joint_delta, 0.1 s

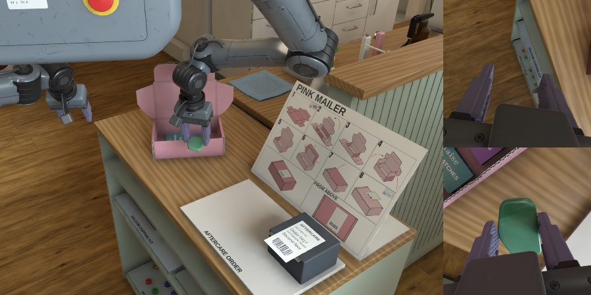R joints 21 40 -58 101 -66 -58 146, 350 -207 121, 16 -7 -98, -40 -92 0, 50. L joints 2 33 -51 113 7 -70 48, 402 123 187, 50 -2 -87, -5 -100 0, 56. Torso joints 708. Base. Camera -698 -139 801, 82 -11 -56, -13 -99 1

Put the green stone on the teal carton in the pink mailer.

R569452475417507537406495 L499500501500499500500500 B500500500
